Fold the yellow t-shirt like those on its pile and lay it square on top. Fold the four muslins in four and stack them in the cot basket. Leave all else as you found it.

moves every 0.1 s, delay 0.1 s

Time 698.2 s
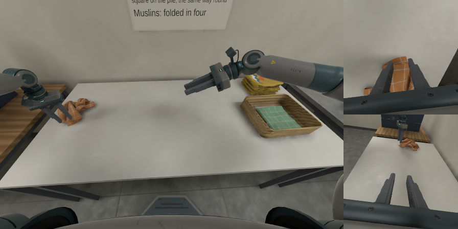C550 R515583362412547502502500600031e641549307 L348633357500600500413500451040e340545275 E500549

hold
L501499499
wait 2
L501502499
L502506498
L502511498
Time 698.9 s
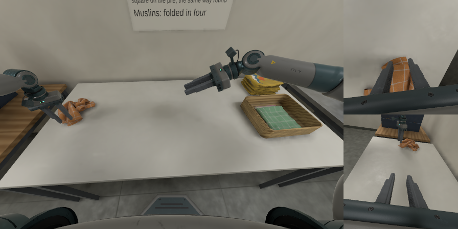C550 R515583362412547502502500600031e641549307 L348633357500600500413500451040e340545275 E500549

L502515497500501500500
L501517498
L501517499
L501515499
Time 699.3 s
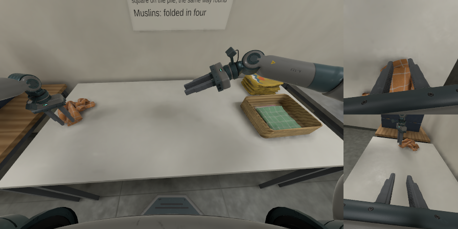C550 R515583362412547502502500600031e641549307 L348638357500600500412500452040e340547275 E500549

L501513499
L500509500
L500505500501500500497
L501502500
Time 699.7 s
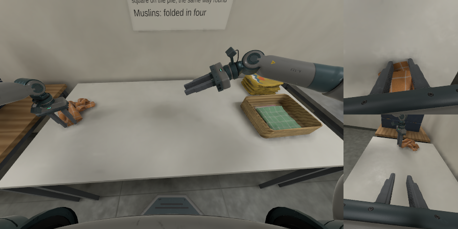C550 R515583362412547502502500600031e641549307 L348644357500600499412500452040e341548277 E500549

L502501500500500500494
hold
L503501500500500500496
L503501500
